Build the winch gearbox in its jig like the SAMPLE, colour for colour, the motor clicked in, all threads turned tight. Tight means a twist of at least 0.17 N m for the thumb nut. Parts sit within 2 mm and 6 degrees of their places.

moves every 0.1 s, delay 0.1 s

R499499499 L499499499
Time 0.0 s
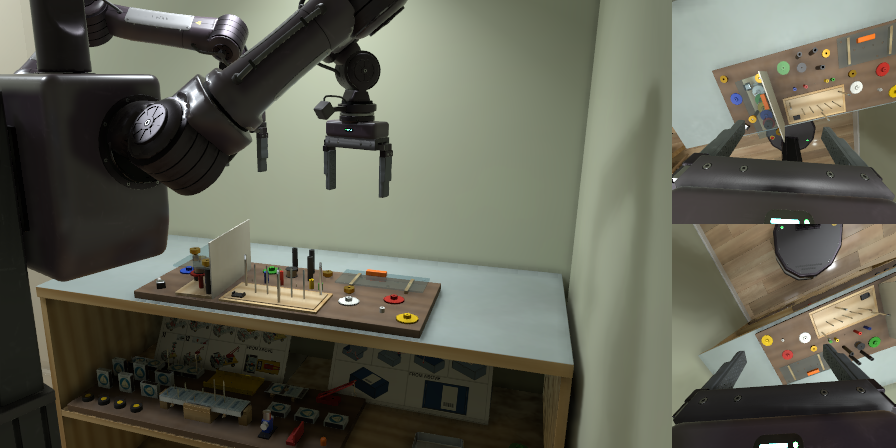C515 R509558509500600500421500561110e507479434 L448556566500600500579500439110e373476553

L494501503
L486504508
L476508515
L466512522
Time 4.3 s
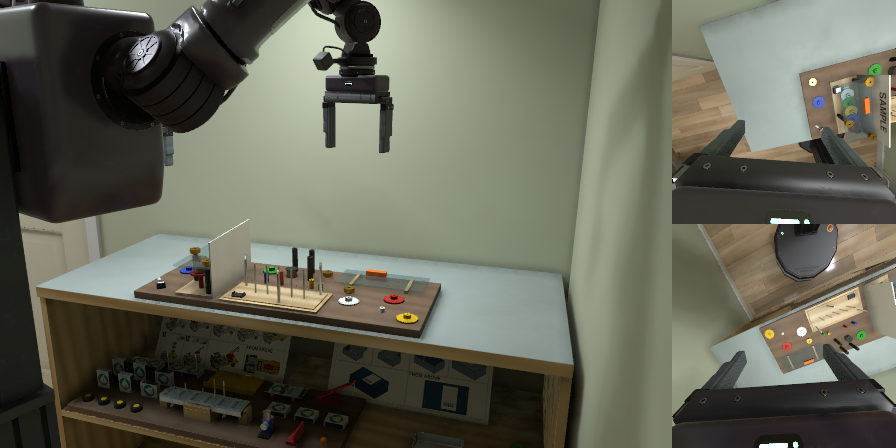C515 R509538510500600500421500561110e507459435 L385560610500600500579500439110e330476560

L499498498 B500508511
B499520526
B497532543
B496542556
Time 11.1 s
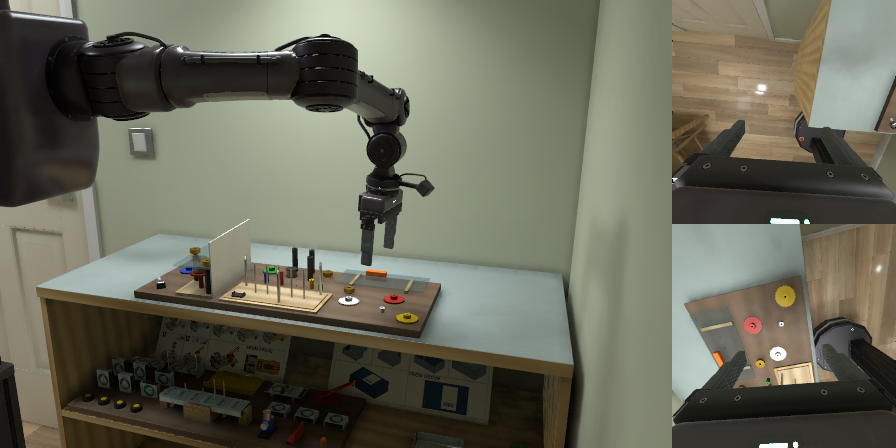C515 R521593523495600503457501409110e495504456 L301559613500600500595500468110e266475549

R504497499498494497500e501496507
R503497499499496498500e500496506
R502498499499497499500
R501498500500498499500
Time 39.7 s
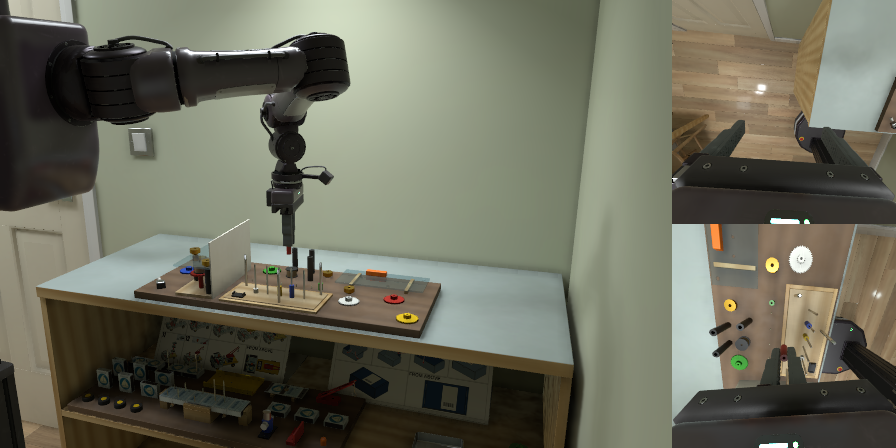C515 R476596548500600500485500401010e494503477 L300559613500600500595500468110e266476549

R515503472
R510505481
R505506489
R502504495
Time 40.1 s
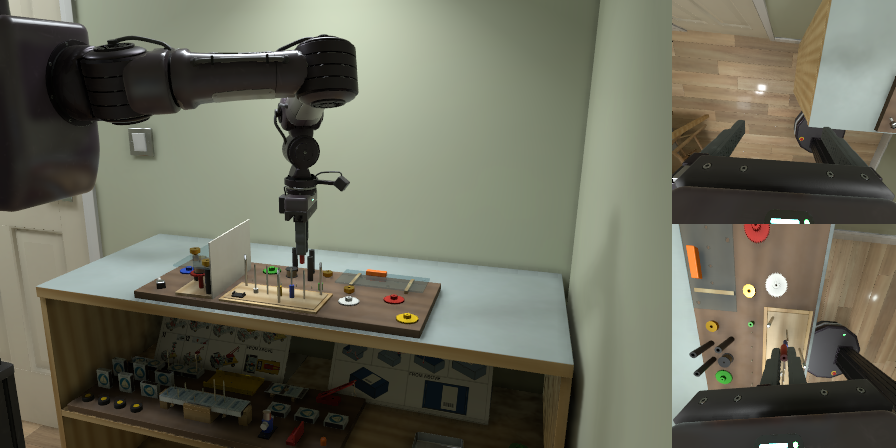C515 R482597538500600500485500401010e496504469 L301559613500600500595500468110e266476549

R500501498
hold
hold
R500503498
R500507498
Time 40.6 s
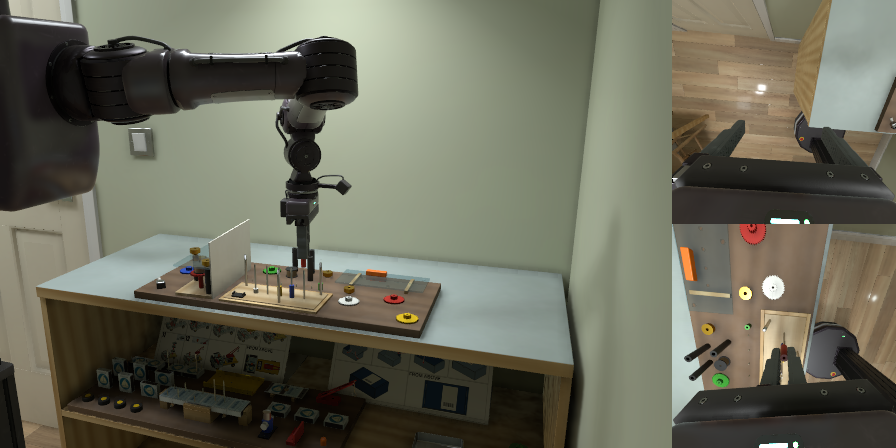C515 R483599537500600500485500401010e496505468 L300559613500600500595500468110e266476549

R500513498
R500518499
R500523499
R500525499
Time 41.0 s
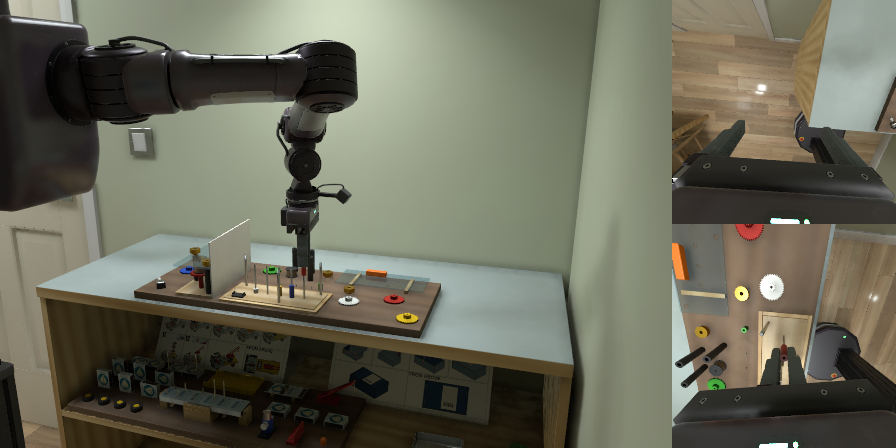C515 R483604536500600500485500401010e496506469 L300559613500600500595500468110e266476549

R500524499500500499500e500503513
R499520499
R500513499
R499506499500500500510
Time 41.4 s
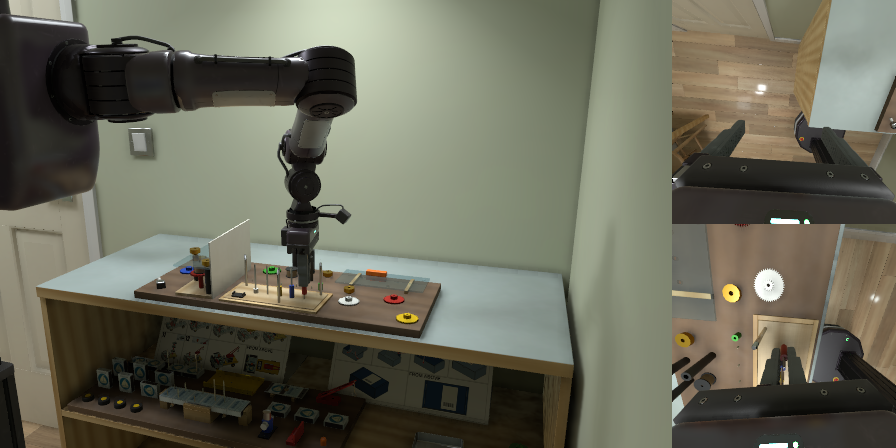C515 R483615536500600500485500401010e495508473 L301559613500600500595500468110e266476549

R500501499500500500508
R500500499
hold
hold
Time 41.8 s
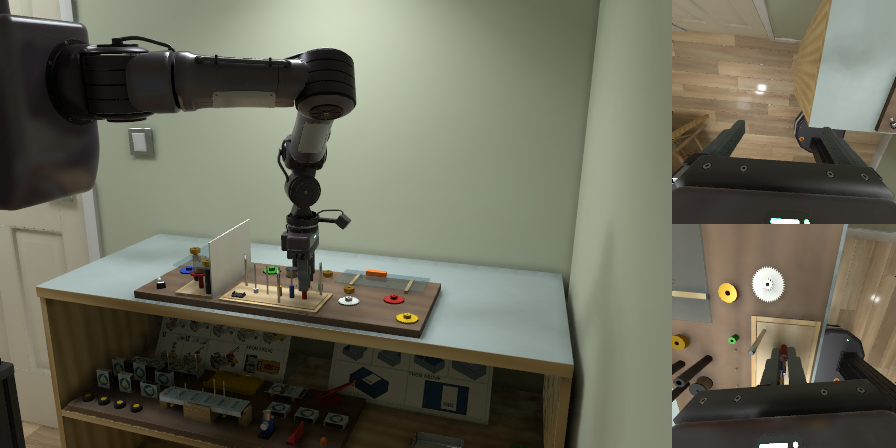C515 R483617536500600500485500401010e495508474 L300559613500600500595500468110e266476549

hold
hold
hold
R500490499500500501500
R500480499
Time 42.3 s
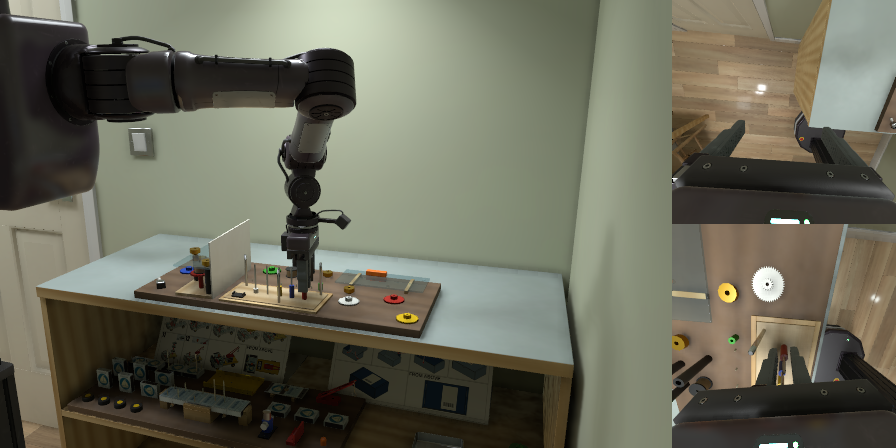C515 R483616536500600499485500401018e495509474 L300559613500600500595500468110e266476549

R500469501
R502463505500502500500
R510472521500507500500
R517488536500510500500e495493535
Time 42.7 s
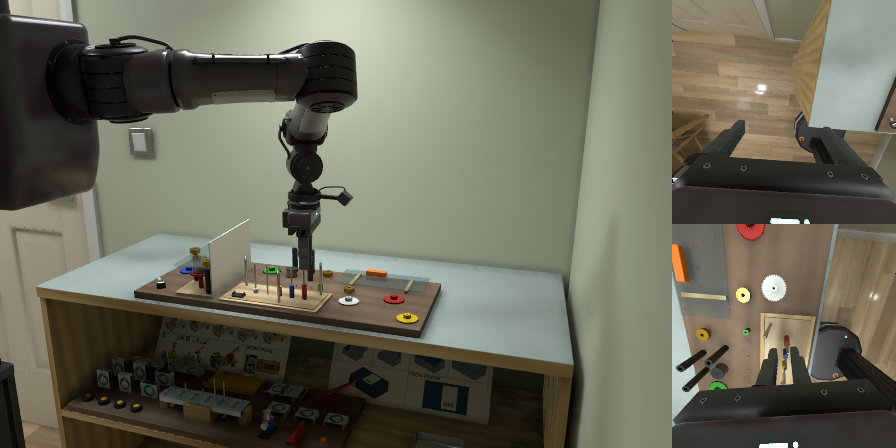C515 R484603539500600500482500402018e495506471 L300559613500600500595500468110e266476549

R518505539500510500500e493498541
R515518533500509500500e492505537
R508527517500506500500
R503529504
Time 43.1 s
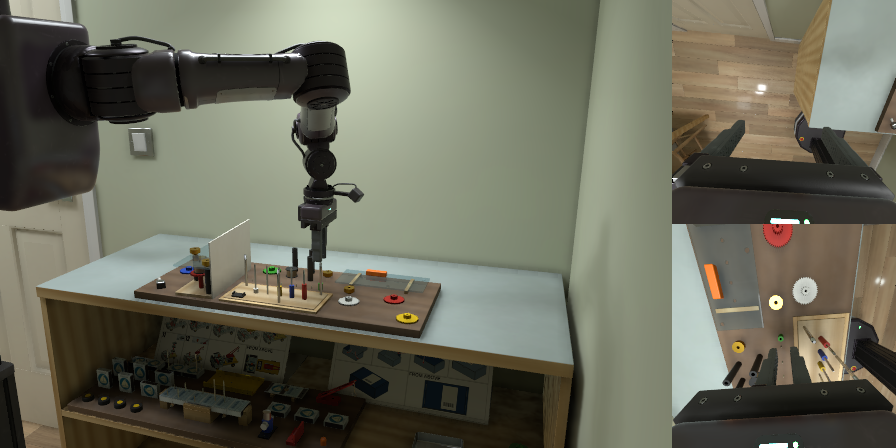C515 R491607554499600500468499405018e493505486 L301560614500600499595500468110e266476549

R500523498
R499516497
R500508499
hold
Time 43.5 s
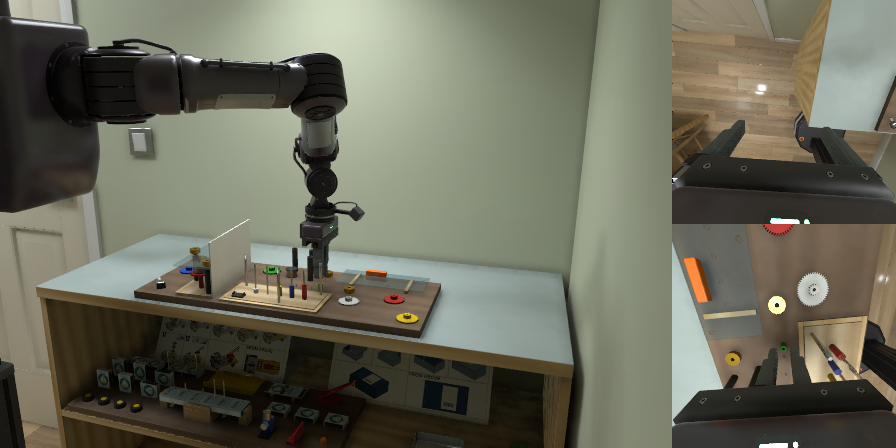C515 R491616554499600500467500405018e491510490 L300559613500600500595500468110e266476548

hold
hold
R499505498e497499506
R499512499
